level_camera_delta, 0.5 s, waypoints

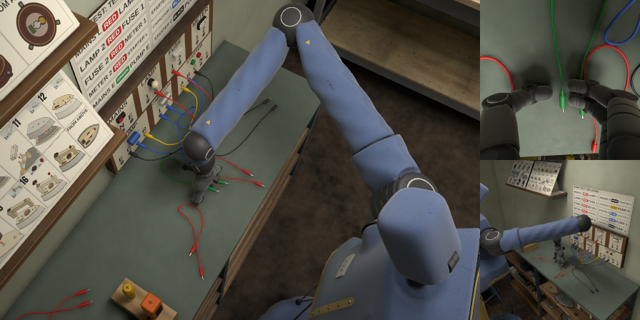R -10 1484 696, 4 99 11, 41 -12 90, 24, tips 0 -23 159, 15 21 160, -15 26 164. Base. Camera 1489, 6 87 48, 100 -7 0

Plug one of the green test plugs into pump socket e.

R486502470488500506498t500499500i500500500m500495496 B500500500
